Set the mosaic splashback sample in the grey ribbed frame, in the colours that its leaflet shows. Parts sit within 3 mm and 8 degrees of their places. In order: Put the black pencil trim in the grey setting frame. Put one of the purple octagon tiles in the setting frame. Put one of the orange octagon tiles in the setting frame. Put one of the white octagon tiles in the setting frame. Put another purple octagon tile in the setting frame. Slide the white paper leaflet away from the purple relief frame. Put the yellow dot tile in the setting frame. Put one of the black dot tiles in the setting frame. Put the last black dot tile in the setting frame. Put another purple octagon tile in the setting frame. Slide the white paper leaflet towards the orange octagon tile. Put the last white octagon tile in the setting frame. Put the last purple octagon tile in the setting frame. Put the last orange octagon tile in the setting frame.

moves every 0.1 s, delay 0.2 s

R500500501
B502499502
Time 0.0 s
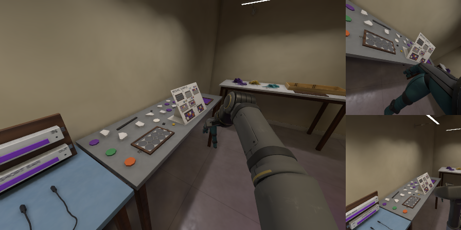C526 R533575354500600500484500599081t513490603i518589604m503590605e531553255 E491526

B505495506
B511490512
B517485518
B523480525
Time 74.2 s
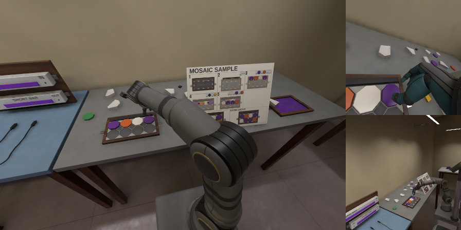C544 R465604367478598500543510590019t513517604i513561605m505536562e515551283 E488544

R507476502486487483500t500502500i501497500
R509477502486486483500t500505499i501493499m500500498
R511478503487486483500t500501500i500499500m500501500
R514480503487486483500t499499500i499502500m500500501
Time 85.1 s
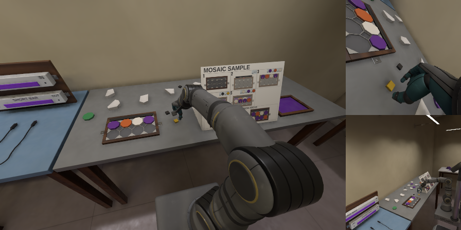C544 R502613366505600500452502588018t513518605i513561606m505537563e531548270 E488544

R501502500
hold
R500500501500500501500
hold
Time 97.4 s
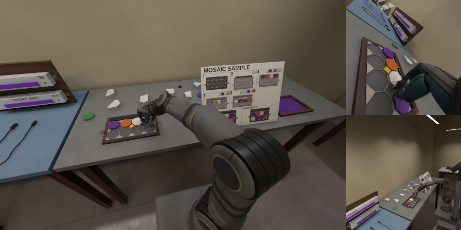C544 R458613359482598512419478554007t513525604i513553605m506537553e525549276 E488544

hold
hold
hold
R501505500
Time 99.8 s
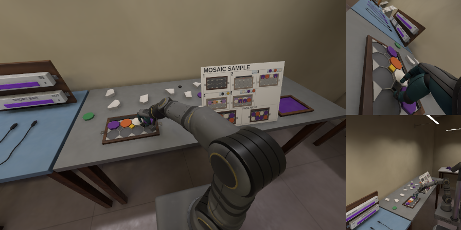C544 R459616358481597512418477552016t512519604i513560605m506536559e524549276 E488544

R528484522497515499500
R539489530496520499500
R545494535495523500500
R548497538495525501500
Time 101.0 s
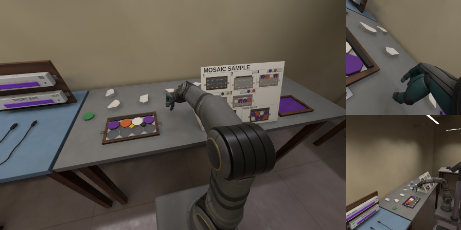C544 R493611385486599509465486592018t512518604i513561605m506536562e523550282 E488544

R505500504500503500500
hold
R501500501
hold
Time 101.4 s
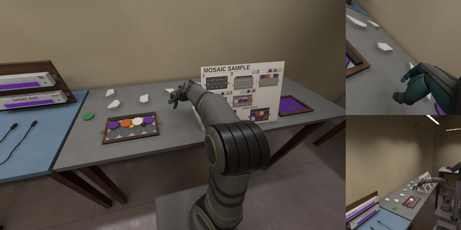C544 R496611387486598510470486594018t512518604i513561605m506536562e523550283 E488544

hold
B502503500
B509511500
B518522500
B527533500
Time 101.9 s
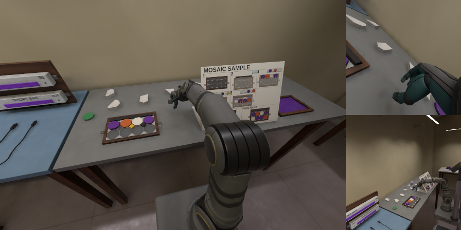C544 R495610387486598510470486594018t512518604i513561605m506536562e521550284 E488544

B533541500
B537546500
B538547500
B536544500
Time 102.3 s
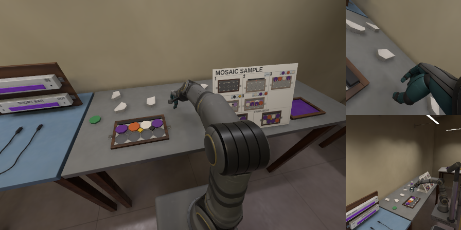C544 R496611389486598510470486594018t512518604i513561605m506536562e519551286 E488544

B531539500
B524530500
B516520500
hold
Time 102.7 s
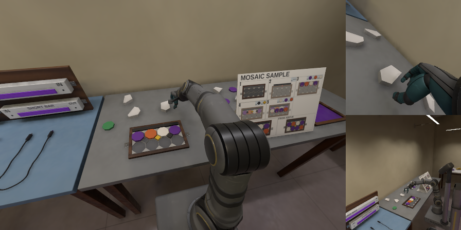C544 R497611385486599510470486594018t512518604i513561605m506536562e523551281 E488544

hold
hold
hold
R501500501
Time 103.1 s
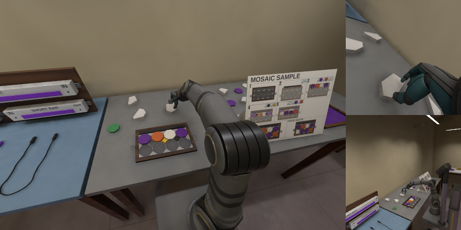C544 R502610386486599510470486594018t512518604i513561605m506536562e528550282 E488544

R507500505499503500500
R514499511499507501500
R526499520498513502500
R536499528497518503500
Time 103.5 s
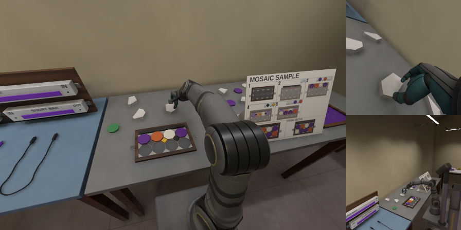C544 R502610387486599510471487595018t512518604i513561605m506536562e527550283 E488544

R544499534496523503500
R547499537496525503500
R549499539497526503500
R550499539497526504500
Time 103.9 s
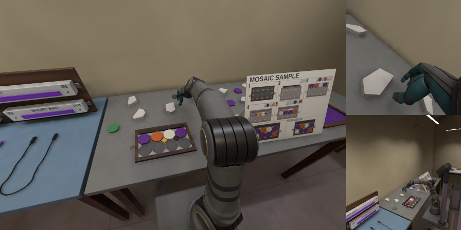C544 R512610395485598509490490599018t512518604i513561605m506536562e525552290 E488544

R550499539498526504500
R550499539498526504500
R549499538499525504500
R550500538499526505500
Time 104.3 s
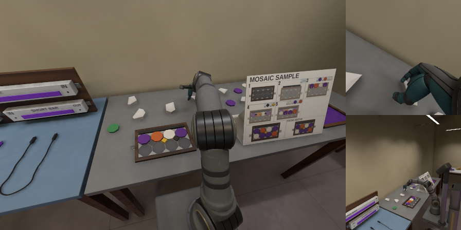C544 R528609407484598510518494598018t512518604i513561605m506536562e522558301 E488544

R550501538499526505500
R548503537499525505500
R543506533500522504500
R536508528500519504500
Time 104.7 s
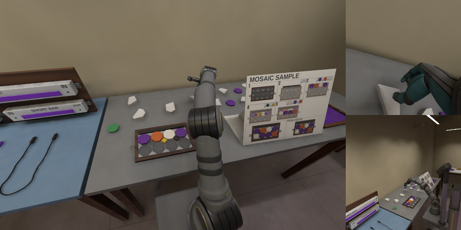C544 R543609419482597513545497589018t512518604i513561605m506536562e524568315 E488544

R526509520501515503500
R517509513501511502500
R510508507
R505505504500504500500
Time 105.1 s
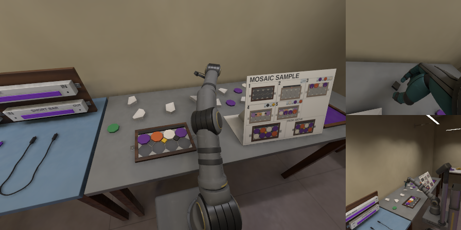C544 R554612428480597516562500578018t512518604i513561605m506536562e529579323 E488544

R503503502500502500500
hold
hold
R500500500
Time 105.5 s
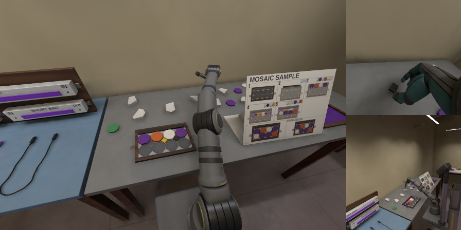C544 R556613429481597517566500575018t512518604i513561605m506536562e530581325 E488544

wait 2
R500505504500501500500
R499511508
R499516509500502500500
R499517507t500502500i500498500
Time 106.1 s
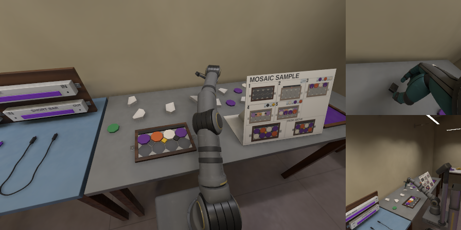C544 R556614430481597517566500575018t512518604i513561605m506536562e530582325 E488544

R500515504t500504500i500496500
R500511501
Rt500504500i500496500
Ri500496500
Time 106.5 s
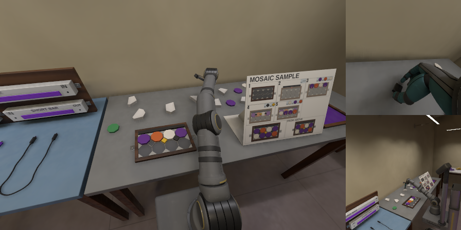C544 R555619432481597517567500574015t512520604i513559605m506536562e530585327 E488544

Rt500503500i500496500
Rt500503500i500496500
hold
Ri501496499
